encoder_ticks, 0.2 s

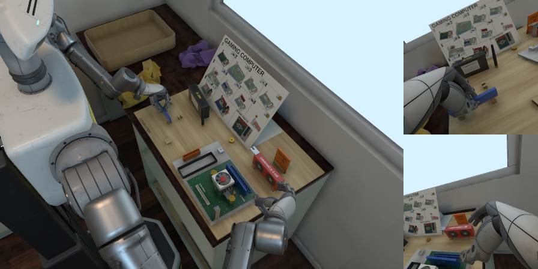R joints -1 66 -34 117 38 -15 79, 530 -304 185, 13 75 -64, 99 -17 0, 69, tips 12 8 134, 26 94 136, 7 94 135, -11 43 71. L joints 15 70 -74 113 -20 -35 110, 454 305 60, 7 -21 -98, -100 0 -7, 2, tips 17 -40 134, 25 -58 135, 8 -58 135, -11 -45 62. Torso joints 886. Base. Camera 81 -602 1133, 33 51 -79, 84 -53 0
2041,2802,1659,3376,2476,1879,2945,69,12,8,134,26,94,136,7,94,135,-11,43,71,2221,2846,1211,3335,1820,1646,3304,2,17,-40,134,25,-58,135,8,-58,135,-11,-45,62,886,0,0,2048

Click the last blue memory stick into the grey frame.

2042,2802,1658,3375,2477,1880,2944,69,11,8,134,25,94,136,7,95,135,-11,43,71,2270,2850,1182,3406,1876,1573,3272,0,18,-57,128,23,-50,132,7,-50,131,-11,-45,61,886,0,0,2048
